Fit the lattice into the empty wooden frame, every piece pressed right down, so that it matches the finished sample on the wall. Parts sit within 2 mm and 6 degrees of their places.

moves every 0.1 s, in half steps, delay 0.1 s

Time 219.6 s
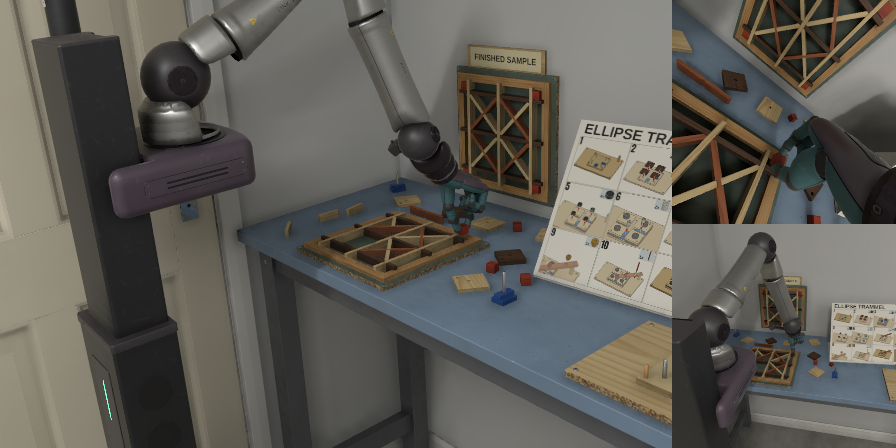C521 R552644622503600501581497558005t516533624i516561625m506545562r490543556l478542550e500511607

R505504504503498519500e523502437
R511506502505496526500e532506410
R514506500505496526500e527510418
R511510498505498518500e522518442
R506512498e515518471
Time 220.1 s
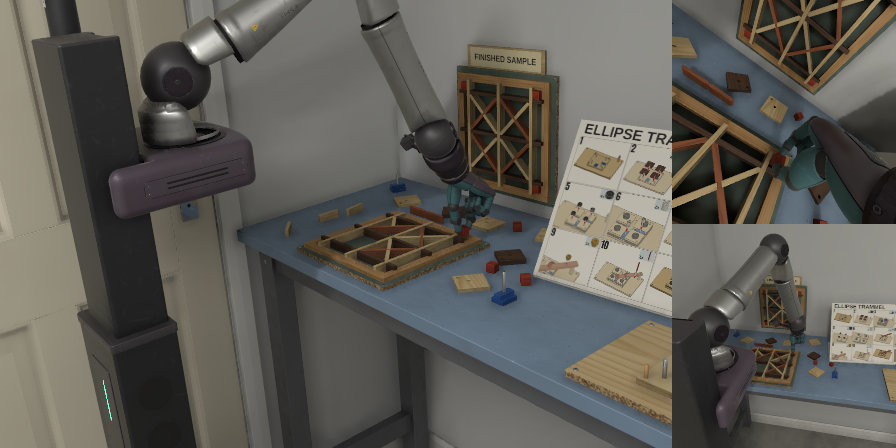C521 R553646623489599504580507560005t516533624i516561625m506545562r490543556l478542550e504512596

R497512499
hold
R490502499
R488500500
hold
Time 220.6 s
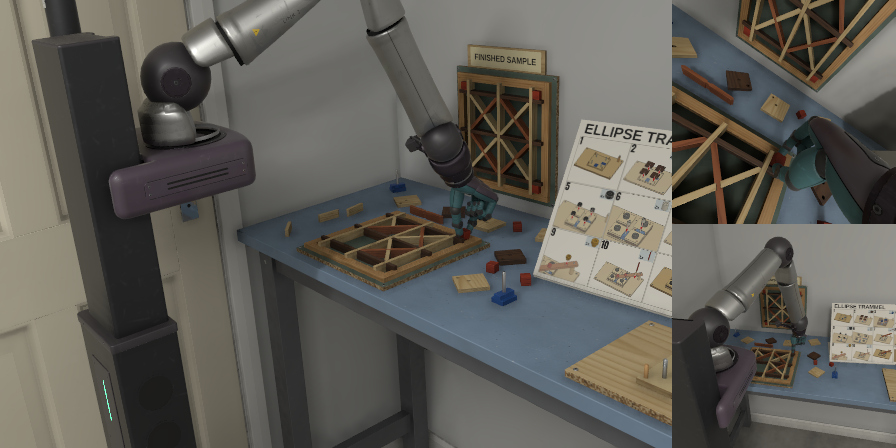C521 R553648623486599505579508560005t516533624i516561625m506545562r490543556l478542550e506514592

hold
R496498501
R497498499
hold
hold
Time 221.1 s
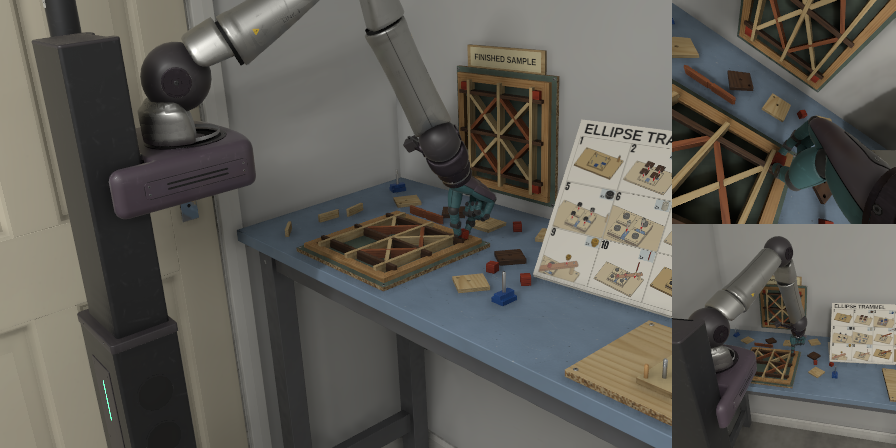C521 R553648623486599505579508560005t516533624i516561626m506545562r490543556l478542550e506514592

hold
Rt501508498i501492498
Rt500501500i500499500
Rt500498500i500502500
Rt500496500i500504500
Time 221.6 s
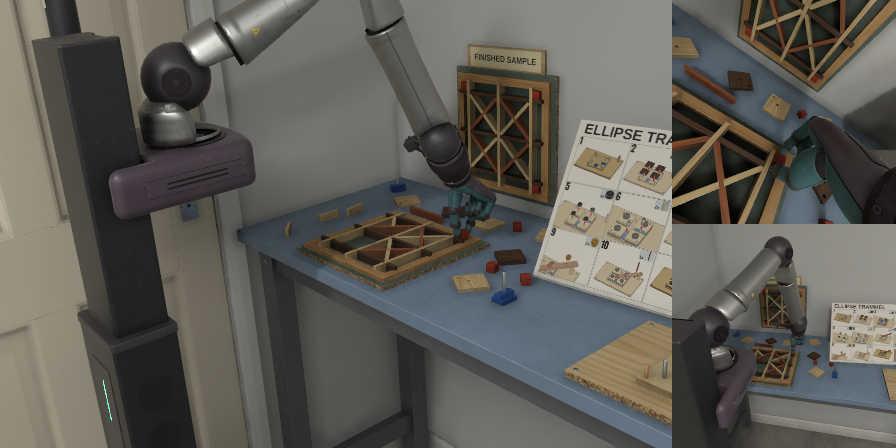C521 R553648623486599505579508560006t516532625i516562626m506545562r490543556l478542550e506514592

hold
hold
Rm500499505r500498504l500498504
Rm500498507r500499504l500499503
Rt499499500m500499505r500498507l501498506
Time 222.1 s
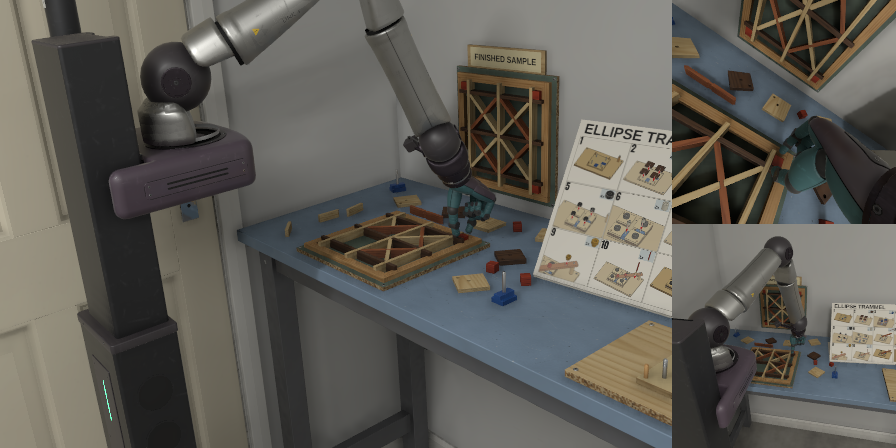C521 R553648623486599505579508560011t516529624i516566626m506544565r490542558l478541552e506514592

Ri499499499l501499502
Rm500500502r500500504l500500502
Rr500500502l500500502
R497496499m500500502r500500502
R497492499m500500502
R497486499m500500502r500500501l500500502
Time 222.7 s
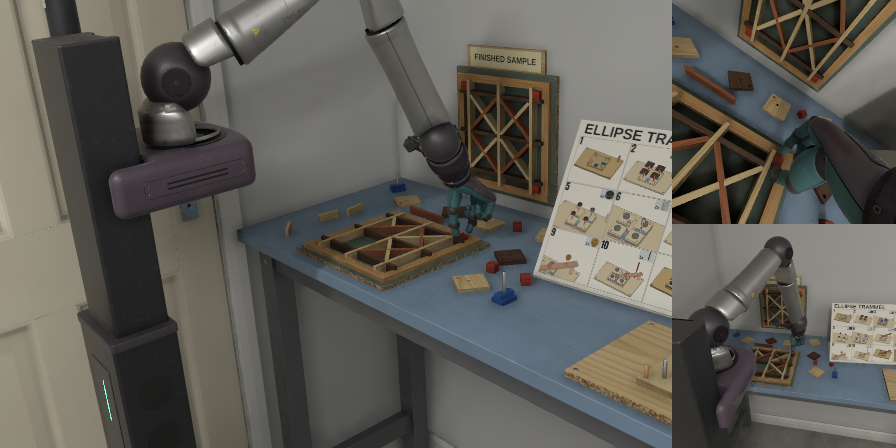C521 R553647623486599505579508560011t515528624i515565625m506543570r490541565l478540557e506514592

R497482499m500500502r500500501
R499482498m500500502
Rm500500502
hold
R497498499m500501501l501499500
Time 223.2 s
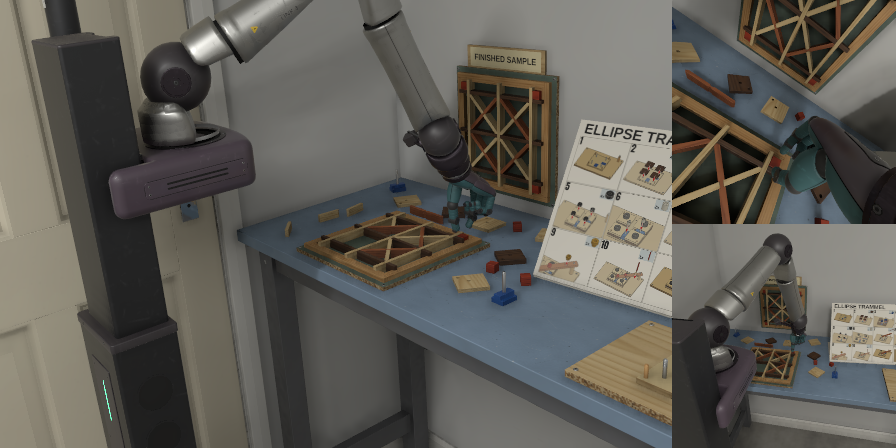C521 R553645623486599505579508560011t515528624i515565625m507543573r490540566l478540559e504512592

hold
hold
R499482496
R505466489499504498500t500498500i500502500
R512458468498514497500
R521464445498524494500
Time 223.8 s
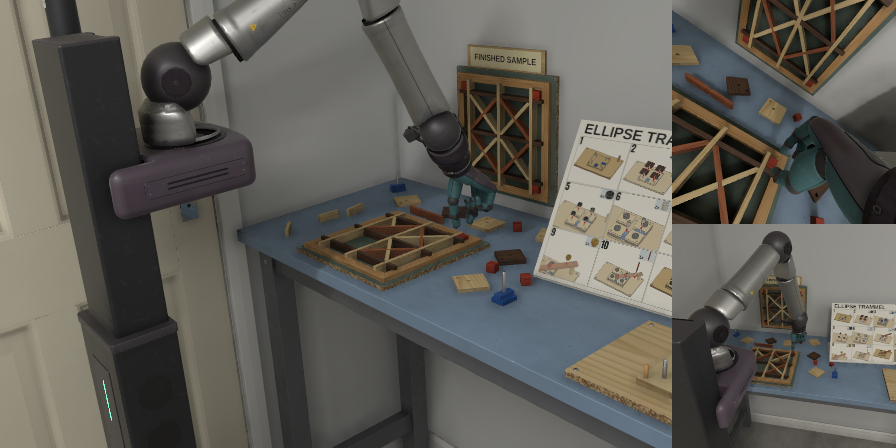C521 R553641622486599505580508559013t515527624i515566625m507544574r490540566l479539559e504510592

R529476421498534494500
R535484408497540492500
R537492399496544491500
R538496398496546491500
R538498398496546491500
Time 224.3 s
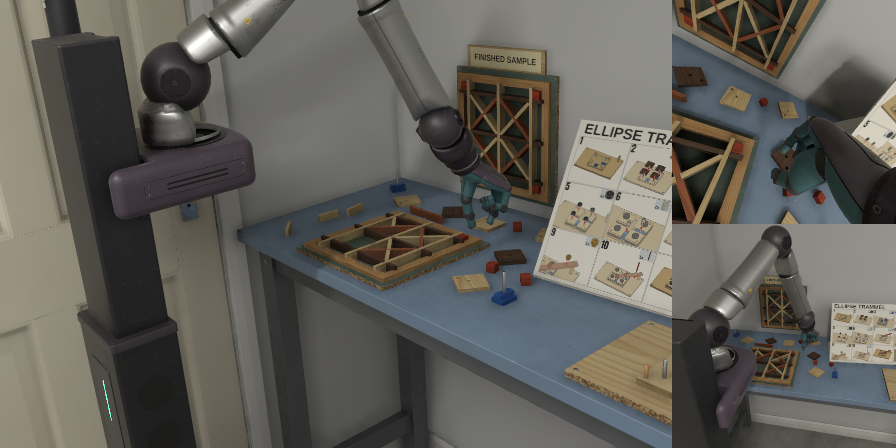C521 R560637605493600506593505537014t515526624i515567625m507544574r490540566l479539559e501505589

R538500398495548492500
R538500398493548490500
R538504401492546491500
R536510409493542493500
R530516423494536494500
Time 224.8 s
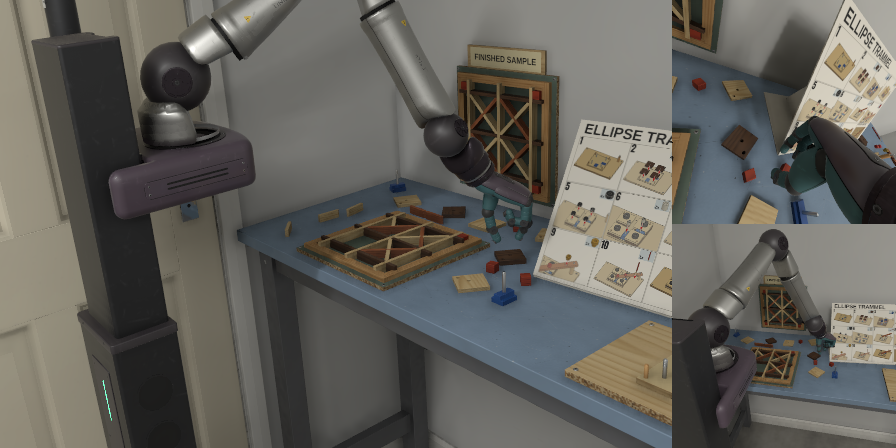C521 R569638584500600503600500504014t515526624i515567625m507544574r490540566l479539559e502508594

R522526442495526496500
R512534463495516496500
R505532482
R501526494e510534522
R501514497e505520516
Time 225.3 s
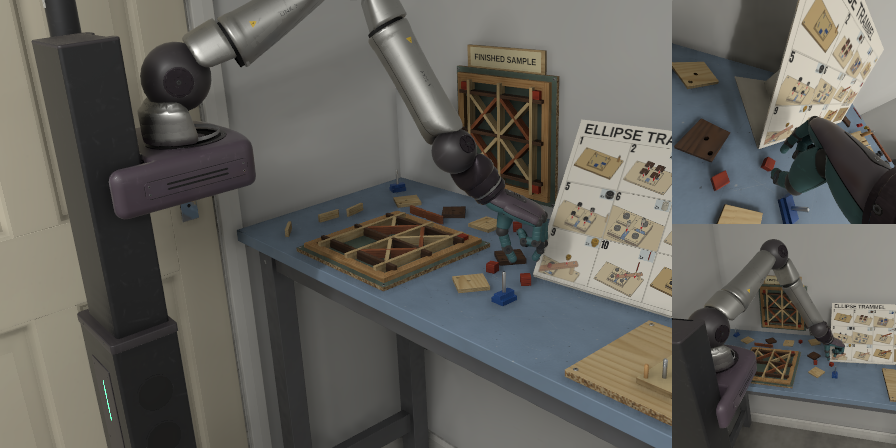C521 R573644575503600500599497489014t515526624i515567625m507544574r490540566l479539559e505517598

hold
hold
hold
hold
R498506501
R498516501
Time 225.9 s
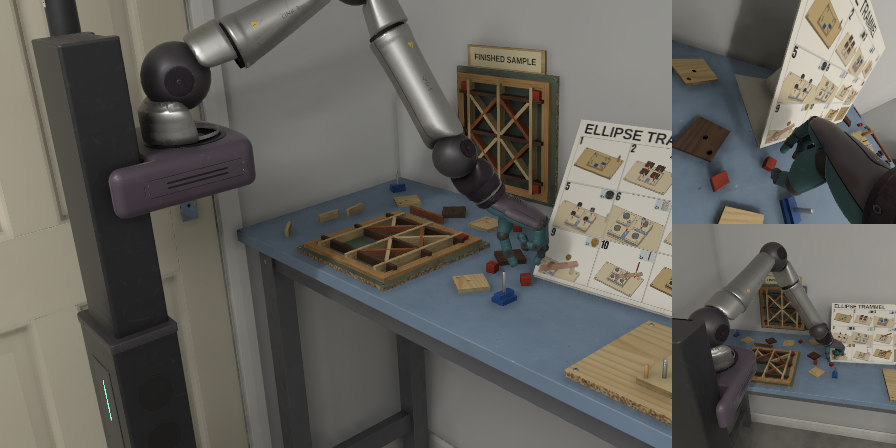C521 R573645574503600500599497489014t515526624i515567625m507544574r490540566l479539559e506519600

R499526503
R500530500t500506500i500496500
R500530500
R499524498
R497516499t500505500i500496500
